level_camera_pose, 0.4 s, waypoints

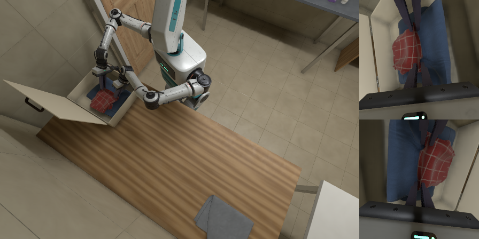R -597 1062 641, -29 85 -44, -46 -53 -72, 12. L -482 1059 565, -53 81 -25, 46 53 71, 13. Base. Camera 1119, -1 94 33, 100 1 0
R351765410471585456454447428012 L380765391447581475546553571013 B500500500

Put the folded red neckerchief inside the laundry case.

R351765411471585456453448429021 L380765392447581475546553571022
